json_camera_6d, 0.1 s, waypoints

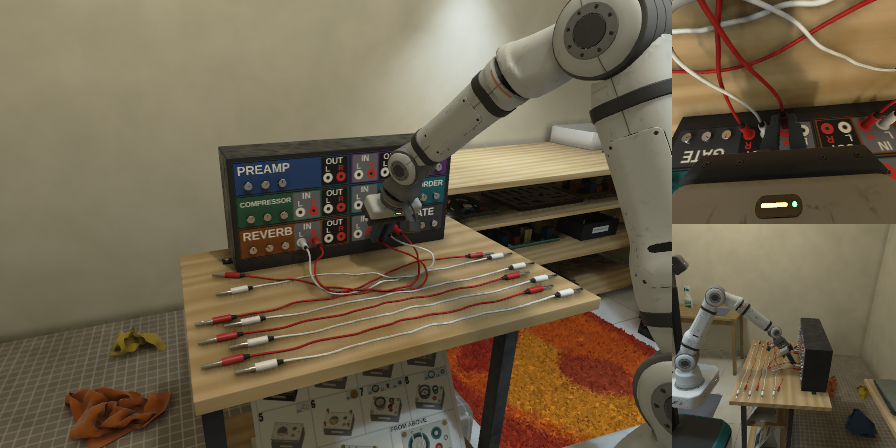R 96 25 963, -20 62 76, -93 13 -34, 11. Base. Camera 422, -1 -94 -35
{"arm": {"position": [0.096, 0.025, 0.963], "rotation": [0.308, 0.778, -0.548, -0.931, 0.127, -0.343], "gripper": 0.011}, "base": [0.000, 0.000, 0.000]}

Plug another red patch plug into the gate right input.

{"arm": {"position": [0.096, 0.025, 0.963], "rotation": [0.312, 0.774, -0.550, -0.931, 0.134, -0.340], "gripper": 0.000}, "base": [0.000, 0.000, 0.000]}
